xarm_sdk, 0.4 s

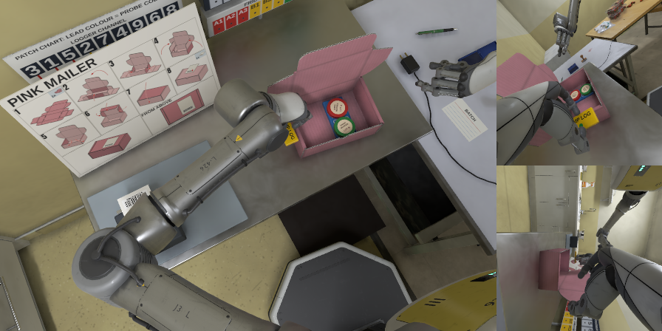R 530 -259 146, 69 50 -52, -47 86 20, 31, tips 13 18 134, 17 84 135, 7 47 80, -11 43 72. L 541 89 106, -1 0 -100, -8 100 0, 14, tips 16 -29 122, 18 -71 123, 7 -48 68, -11 -46 61. Base. Camera 260 298 975, 26 -10 -96, -37 -93 0
right.set_servo_cartesian([530.4, -259.2, 146.0, 158.7, 56.0, -169.3])
right.set_gripper_position(258)
right.move_thumb(13.2, 17.9, 133.8)
right.move_index(16.6, 83.9, 135.3)
right.move_middle(6.5, 47.2, 80.3)
right.move_ring(-10.6, 43.5, 71.5)
left.set_servo_cartesian([540.9, 89.4, 105.9, 180.0, -0.3, -175.6])
left.set_gripper_position(118)
left.move_thumb(16.1, -28.9, 122.2)
left.move_index(17.9, -70.6, 122.7)
left.move_middle(7.0, -48.3, 68.0)
left.move_ring(-11.2, -46.1, 60.6)
base.move(0.0, 0.0, 0.0)

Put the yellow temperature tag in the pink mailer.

right.set_servo_cartesian([530.2, -259.4, 146.1, 158.6, 56.1, -169.4])
right.set_gripper_position(259)
right.move_thumb(13.4, 17.7, 133.8)
right.move_middle(6.5, 47.3, 80.7)
right.move_ring(-10.6, 43.5, 71.6)
left.set_servo_cartesian([547.8, -5.5, 94.0, 179.8, -0.2, -182.2])
left.set_gripper_position(0)
left.move_thumb(16.2, -37.0, 119.9)
left.move_index(18.9, -63.8, 120.8)
left.move_middle(7.0, -48.0, 68.1)
left.move_ring(-11.2, -46.2, 60.6)
base.move(0.0, -0.1, 0.0)
